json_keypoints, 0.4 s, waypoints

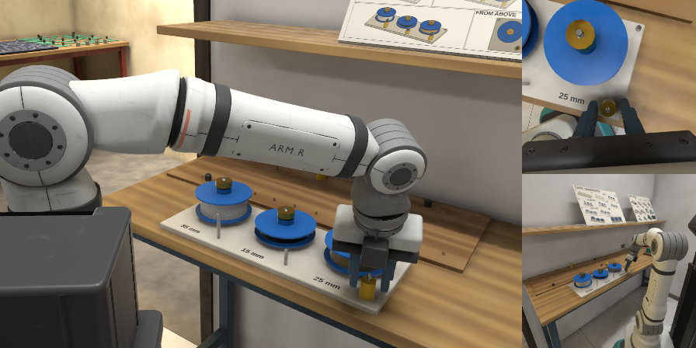R 173 -344 34, 27 -10 -96, -34 -94 0, 33. Base. Camera -397 -123 438, 92 -9 -38, -9 -100 3
{"arm": {"points": [140.1, -332.1, 149.1, 182.0, -319.1, 34.4, 164.1, -369.0, 34.4]}, "base": [0.0, 0.0, 0.000]}

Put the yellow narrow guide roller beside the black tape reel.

{"arm": {"points": [140.9, -332.7, 154.2, 183.0, -318.5, 39.4, 164.8, -370.3, 39.5]}, "base": [0.3, 0.0, 0.000]}
